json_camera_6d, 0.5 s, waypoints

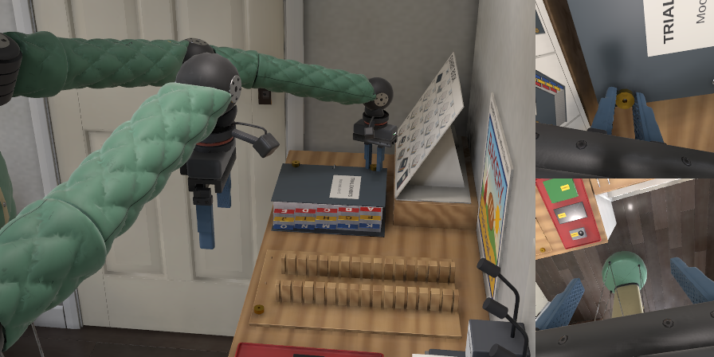R -76 60 1192, 2 89 45, -15 45 -88, 110. L 292 -37 2229, 3 89 45, -85 -22 47, 22. Base. Camera 1081, -2 -89 -46
{"right": {"position": [-0.076, 0.060, 1.192], "rotation": [0.988, 0.050, -0.143, -0.150, 0.451, -0.880], "gripper": 0.110}, "left": {"position": [0.292, -0.037, 2.229], "rotation": [-0.518, 0.401, -0.755, -0.855, -0.215, 0.472], "gripper": 0.022}, "base": [0.000, 0.000, 0.000]}

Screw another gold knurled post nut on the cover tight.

{"right": {"position": [-0.076, 0.059, 1.192], "rotation": [0.988, 0.049, -0.144, -0.150, 0.451, -0.880], "gripper": 0.110}, "left": {"position": [0.291, -0.037, 2.227], "rotation": [-0.087, 0.454, -0.887, -0.996, -0.018, 0.089], "gripper": 0.032}, "base": [0.000, 0.000, 0.000]}
